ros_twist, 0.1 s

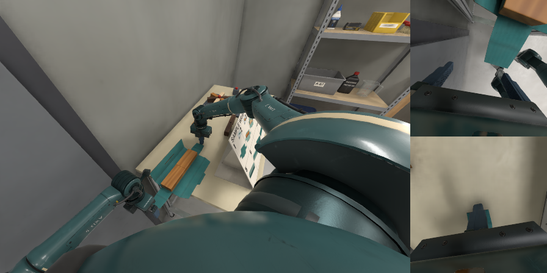R 522 -415 14, -1 -1 -100, -91 -41 2, 0. L 400 -3 9, 2 3 -100, -91 -41 -4, 110. Base. Head -42 44. Camera 89 -54 603, 54 -48 -69, -67 -74 0

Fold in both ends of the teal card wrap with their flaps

right_twist: {linear: {x: -0.005, y: -0.004, z: 0.073}, angular: {x: 0.00, y: 0.00, z: 0.00}}
right_gripper: {position: 0.000}
left_twist: {linear: {x: 0.004, y: 0.002, z: 0.072}, angular: {x: 0.00, y: 0.00, z: 0.00}}
left_gripper: {position: 0.110}
cmd_vel: {linear: {x: 0.000, y: 0.000}, angular: {z: 0.00}}
head: {pan: 0.00, tilt: 0.00}
